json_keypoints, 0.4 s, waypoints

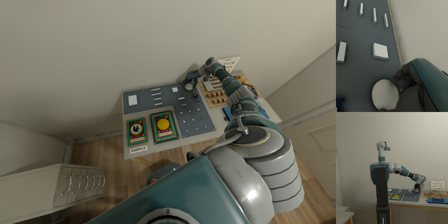R 561 -453 25, 0 1 -100, 71 71 1, 33, tips 15 14 125, 15 80 125, 6 43 74, -10 40 66, -22 39 60. Base. Head -28 60. Camera 112 -37 666, 43 -23 -87, -46 -89 0
{"arm": {"points": [560.2, -453.3, 144.6, 542.0, -471.4, 24.4, 579.5, -434.0, 24.8], "thumb": [15.0, 13.6, 124.6], "index": [14.8, 80.0, 125.5], "middle": [5.7, 43.1, 74.1], "ring": [-9.9, 40.1, 66.1], "little": [-21.5, 38.8, 59.6]}, "base": [0.0, 0.0, 0.000], "head": [-0.482, 1.055]}

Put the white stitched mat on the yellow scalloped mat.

{"arm": {"points": [560.4, -453.4, 141.6, 542.9, -470.4, 21.5, 578.6, -434.8, 21.8], "thumb": [15.0, 14.1, 124.6], "index": [14.8, 74.6, 125.4], "middle": [5.7, 43.3, 73.5], "little": [-21.3, 38.7, 59.6]}, "base": [0.0, -0.1, 0.000]}
